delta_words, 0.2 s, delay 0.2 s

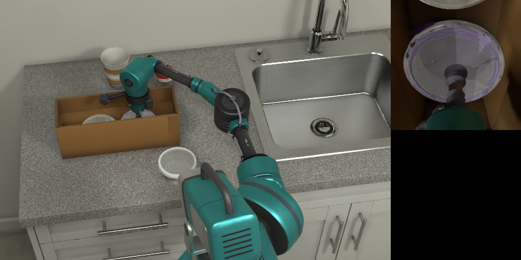R -168 1370 1301, -2 100 2, -38 -3 92, 0. Camera 1427, 0 73 68, 100 0 0

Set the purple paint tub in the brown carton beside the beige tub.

R left 1 down 4 tipnear 1 tipright 1
